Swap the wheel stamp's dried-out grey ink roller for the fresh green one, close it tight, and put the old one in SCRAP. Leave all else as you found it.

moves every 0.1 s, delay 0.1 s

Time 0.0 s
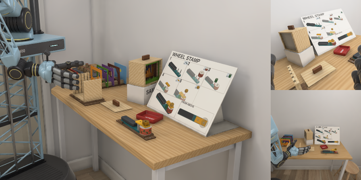C517 R431608662600507503501525403152t500408676i530590678m500590678r470590678e334496628

hold
Ri500503499r500503499
Ri500513494r500513494
Ri500520490r500520490
Ri500528483r500528483
Ri500522485r500522485
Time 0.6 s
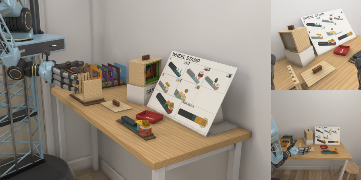C517 R431608662600507503501525403152t500408676i530611668m500590678r470611668e334496628

Ri500512491r500512491
Ri500506495r500506495
Ri500503497r500503497
hold
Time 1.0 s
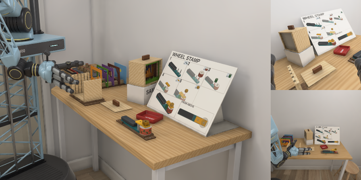C517 R431608662600507503501525403152t500407676i530623658m500590678r470623658e334496628

Rt500504500m500497500
Rt500507500m500493500
Rt500510500m500490500
Rt500510499m500490499
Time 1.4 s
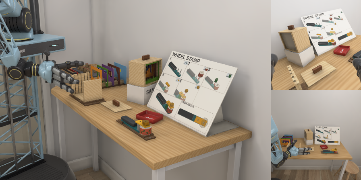C517 R431608662600507503501525403145t500414676i530621660m500583679r470621660e334496628

Rt500510499m500490499
Rt500508500m500490500
Rt500507500m500490500
Rt500506500m500489500
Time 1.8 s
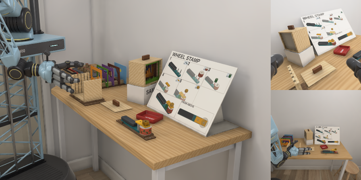C517 R431608662600507503501525403122t500425676i530621660m500570678r470621660e334496628

Rt500507500m500489500
Rt500507500m500489500
Rt500508499m500489500
Rt500508500m500488500
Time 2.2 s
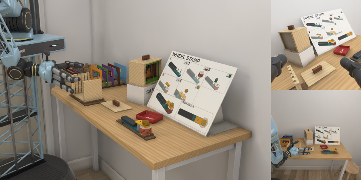C517 R431608662600507503501525403101t500432676i530621660m500557678r470621660e334496628

Rt500509500m500488500
Rt500509500m500488500
Rt500509500m500488500
Rt500509500m500488500
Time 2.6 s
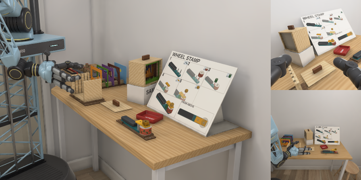C517 R431608662600507503501525403077t500442676i530621660m500542678r470621660e334496628

Rt500509500m500488500
Rt500510500m500495500
Rt500511500m500495500
Rt500511500m500496500
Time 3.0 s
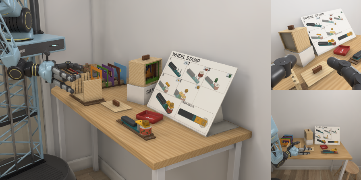C517 R431608662600507503501525403056t500453676i530621660m500533678r470621660e334496628

Rt500512500
Rt500512500m500498500
Rt500504499i500503497m500493499r500503497
Rt500513496i500500499m500479493r500500499
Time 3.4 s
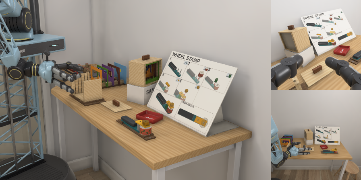C517 R431608662600507503501525403040t500465676i530621660m500528678r470621660e334496628

Rt500503500i500504497m500501500r500504497
Rt500503500m500501501
Rt500499502i500503497m500512504r500503497
Rt500500501i500504496r500504496
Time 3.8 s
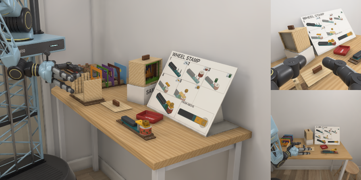C517 R431608662600507503501525403032t500469675i530621660m500524677r470621660e334496628

Ri500504496r500504496
Ri500503497m500502500r500503497
Ri500503497r500503497
Ri500503497r500503497 B500500496
Ri500503497r500503497 B500500486
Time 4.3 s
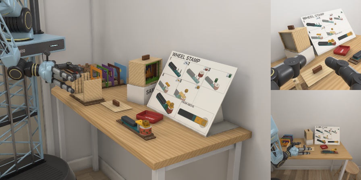C517 R431608662600507503501525403037t500469676i530619662m500529678r470619662e333496628

Ri500503497r500503497 B500500472
R499500499i500503497r500503497 B500500460
Ri500503497r500503497 B500500449
Ri500504496r500504496 B500500440
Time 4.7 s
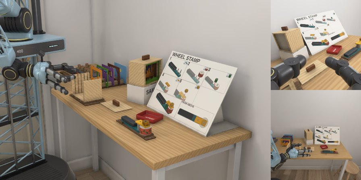C517 R422608652600507493492525403037t500469676i530616664m500529678r470616664e320496629

R499500500 B500500434
Ri500506495r500506495 B500500431
B500500431
B500500435
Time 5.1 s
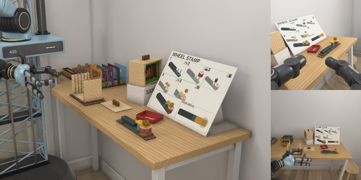C517 R401608635596507474473525407037t500469676i530616664m500529678r470616664e296496633

Ri500505496r500505496 B500500441
Ri500505496r500505496 B500500449
Ri500505496r500505496 B500500460
Ri500504496r500504496 B500500473
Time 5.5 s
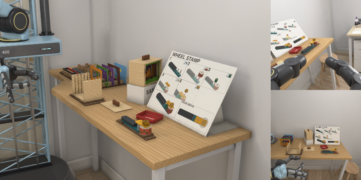C517 R381608625590507458457525413037t500469676i530621660m500529678r470621660e278496640

R501500500i500503497r500503497 B500500487
R502500500 B505500501
B515500516
B528501530
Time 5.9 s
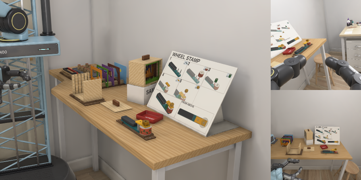C517 R379608622589507455455525414037t500469676i530624657m500529678r470624657e279496637

R502501499 B541502542
R502500500 B551502551
B557503557
R501500500 B560503562
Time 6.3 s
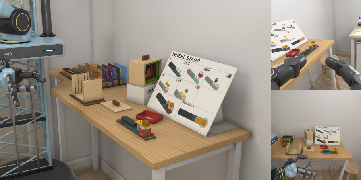C517 R403608613594507468467525409037t500469676i530625657m500529678r470625657e305496612

B561503561
B558503558
B551503552
B541502542
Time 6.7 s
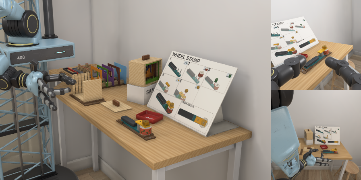C517 R438608606599507486484525404037t500469676i530625657m500529678r470625657e340496588

B530501529
B517501515
R498499500
hold
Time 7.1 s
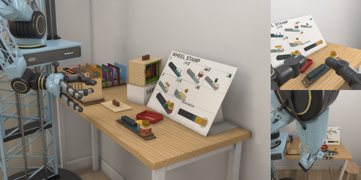C517 R453608604599507493491525404037t500469676i530625657m500529678r470625657e352496581

hold
hold
R505501498502497501500
R509502496505493503500
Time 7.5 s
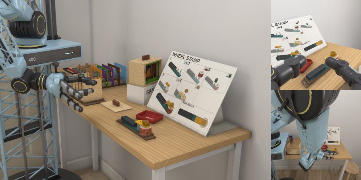C517 R453608604599508493492525404037t500469676i530625657m500529678r470625657e353495581

R515504493507489505500
R519505492509486507500
R522506491510485510500
R524505491510485513500
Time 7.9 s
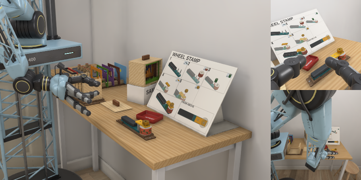C517 R460610602598515512506537407037t500469676i530625657m500529678r470625657e363488585

R524505490509486516500
R524505490508487518500
R525505491507490520500
R526505492507492521500
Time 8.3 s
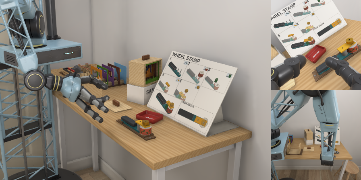C517 R470613598587534535514552416037t500469676i530625657m500529678r470625657e380479591

R525506492506494522500
R525506491504495523500
R524505492502498523500
R524505494500500523500e541488525
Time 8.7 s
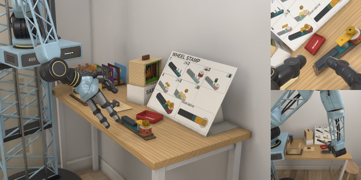C517 R480616594569556546502562421037t500469676i530625657m500529678r470625657e400473600

R524505494499502523500e533492521
R525505493498503523500e529495518
R524506493496505522500e529496519
R524506494495506522500e532498521
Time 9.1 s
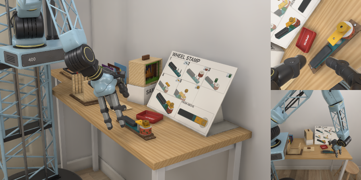C517 R490619591548576544479558421037t500469676i530625657m500529678r470625657e413471608

R524506494493508521500e534499523
R525507494492509521500e537500525
R525507495490510520500e539502527
R525508495488511519500e541503531
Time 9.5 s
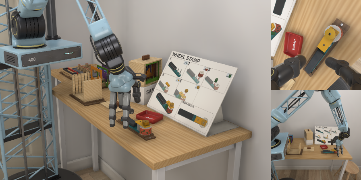C517 R500622588526591531453540421037t500469676i530625657m500529678r470625657e429472618

R524507495486512517500e540505532
R522507496485512515500e538506532
R518507497486510512500e535508531
R514506498488508509500e532508530
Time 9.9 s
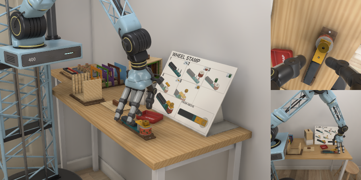C517 R510625585507599510433512426037t500469676i530625657m500529678r470625657e444474630

R509504498492505506500
R503502500496502503500
hold
hold
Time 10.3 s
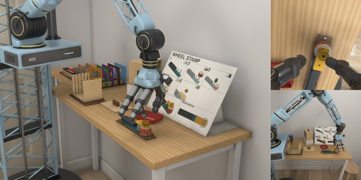C517 R514626584500600500429500430037t500469676i530625657m500529678r470625657e450476636

hold
hold
hold
R499500499
R498500498
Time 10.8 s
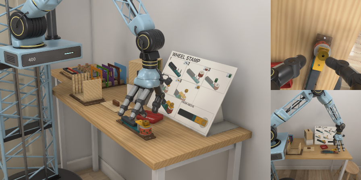C517 R514626584500600500429500430037t500469676i530625657m500529678r470625657e450476636

hold
hold
hold
hold
R501500501
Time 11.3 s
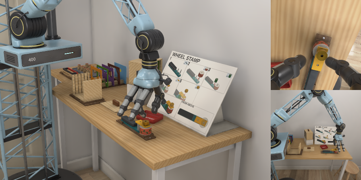C517 R513626584500600500429500430037t500469676i530625657m500529678r470625657e450476636

hold
hold
hold
R495505497t500501500m500499500
R490511495
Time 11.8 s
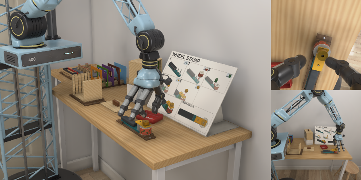C517 R513627584500600500429500430037t500469676i530625657m500529678r470625657e450476636

R490515495
R493514497t500502500m500498500
R496511499t500505500m500495500
R498508499t500505500m500495500
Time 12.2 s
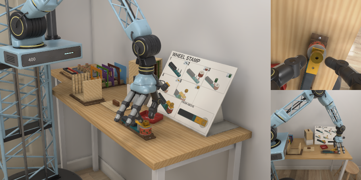C517 R510633582500600500429500430034t500470676i530625657m500527678r470625657e451479633

Rt500505500m500495500
R500501500t500501500m500499500
Rt500504499i500498502m500495498r500498502
R500500500t500506498i500493506m500490497r500493506
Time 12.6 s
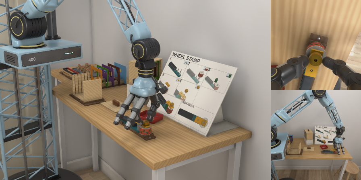C517 R509634582500600500429500430025t500474676i530625657m500523678r470625657e451479633

Rt500508497m500488496
Ri500492506r500492506
Ri500492506r500492506
R501499500i500492506r500492506
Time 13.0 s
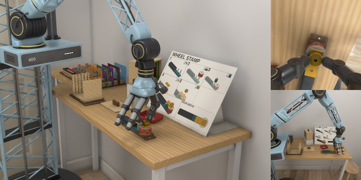C517 R509634582500600500429500430022t500476675i530616664m500521678r470616664e451480633

Rt500507498i500492505r500492505
Ri500492505r500492505
Ri500492505r500492505
Ri500492505r500492505
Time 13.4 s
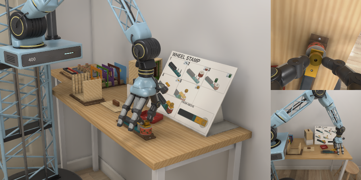C517 R510634582500600500429500430022t500476675i530607670m500521678r470607670e451480633

R500500500500489500500i500492504r500492504
R500500500500468500500
R499500499500453500500
R499500499500448500500i500496501m500489496r500496501
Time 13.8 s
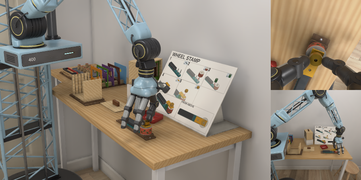C517 R510634582500600500454500411022t500476675i530598675m500521678r470598675e448480628

R500500500500448500500
R500500500500449500500e483503477
R500500500500449500500
R500500500501449500500
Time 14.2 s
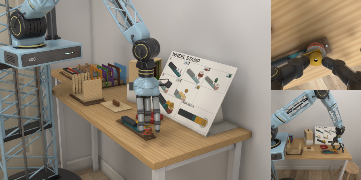C517 R510634582500600499531499405022t500476675i530594676m500522678r470594676e441480619

R500500500501449501500
R500500500500450500500
R500499500500451500500
R500499501501451500500e483509478
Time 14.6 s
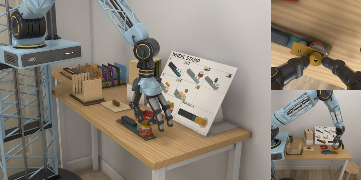C517 R510634582500600499589499454022t500476675i530594676m500521677r470594676e435483611

R501500500501451500500
R500500500500451500500
R500500501500452500500
R500500501500453500500e484512480
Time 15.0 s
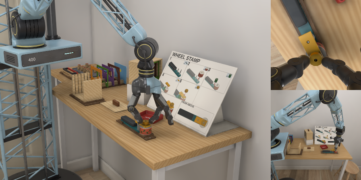C517 R510634582500600499596500527022t500476675i530594676m500521677r470594676e428487603

R499500500501453500500
R499500501501453500500
R500499501500461500500t500504499m500493498
R500499501500479500500t500501500m500499500
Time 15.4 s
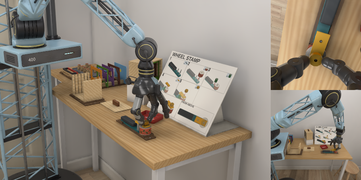C517 R510634582500600500556500583022t500476675i530594676m500521677r470594676e422492595

R499499500500502500500t500499500m500501500
R500498501500526500500
R500497501500542500500t500499500m500501500
R500497501500547500500t500499500e512487516
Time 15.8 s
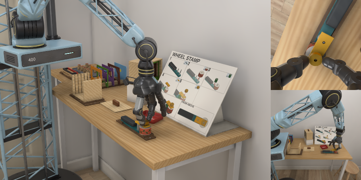C517 R510634582500600500567500574025t500474676i530594676m500523678r470594676e424489599

R500496500500547500500t500497500i500504498m500504500r500504498
R499497500500547500500i500509496r500509496
R500498499500548500500t500497500i500519490r500519490
R500500500500549500500i500517490m500502500r500517490
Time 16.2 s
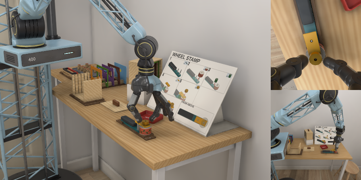C517 R510632582500600500599500511031t500472676i530600673m500526678r470600673e430484606

R500500500499549500500i500515490r500515490e514493518
R499500500499549500500i500512491r500512491
R499500500500550500500
R500500500500551500500i500506495r500507495
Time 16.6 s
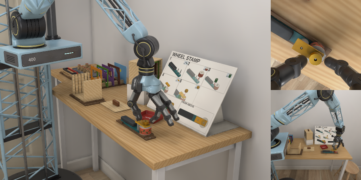C517 R510633582500600499579500439033t500471676i530620661m500527678r470619661e436481614

R500500501500551500500i500504497
R500501501500551500500
R500503500499551500500
R500503500499550500500
